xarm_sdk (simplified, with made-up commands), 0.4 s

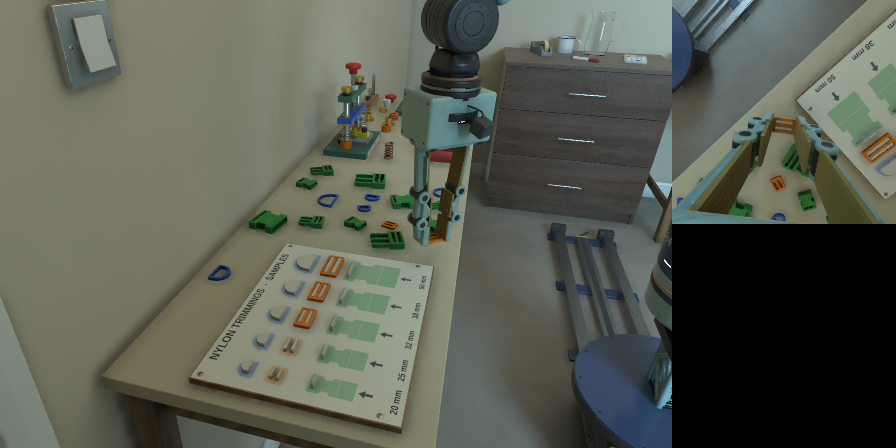R 653 377 64, 0 1 -100, 76 65 1, 33. Camera 605 1148 484, 25 -84 -48, -96 -28 1
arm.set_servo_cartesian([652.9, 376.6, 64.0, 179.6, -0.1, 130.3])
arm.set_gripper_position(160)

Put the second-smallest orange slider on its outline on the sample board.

arm.set_servo_cartesian([690.6, 449.1, 69.5, 179.9, 0.0, 143.9])
arm.set_gripper_position(133)
